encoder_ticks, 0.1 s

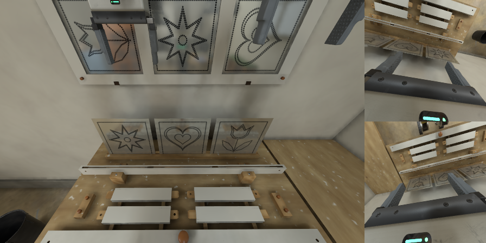R joints 159 32 -123 86 -36 105 -135, 359 -183 1359, 0 0 -100, 0 100 0, 110. L joints 140 16 -125 63 -41 99 -144, 484 133 1302, 0 0 -100, 0 100 0, 110. Torso joints 484. Base. Head 0 38. Camera 126 0 1370, 79 0 -61, 0 -100 0
3855,2412,644,3031,1635,3245,507,110,3637,2225,623,2761,1582,3172,408,110,484,0,0,2048,2048,2479

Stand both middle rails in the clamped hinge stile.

3812,2419,677,3070,1655,3210,597,110,3614,2214,612,2749,1602,3176,456,110,484,0,0,2048,2047,2481
